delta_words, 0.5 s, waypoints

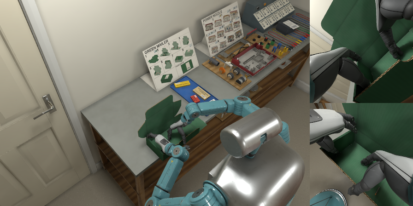R 131 1293 808, 7 84 -54, -77 39 50, 91, tips 15 -5 124, 21 100 126, 3 102 125. L 11 1275 765, -35 91 24, 58 41 -70, 94, tips 15 4 125, 21 -102 125, 4 -108 124. Base. Camera 1336, 0 76 64, 100 0 0

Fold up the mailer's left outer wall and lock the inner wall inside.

R right 6 down 15 away 1 tipnear 1 tipright 3 close 15t496502500i500502499m493496502 L up 29 away 3 tipaway 2 ccw 1 tipright 4 open 1t494508496i500498500m501518504 B500500500
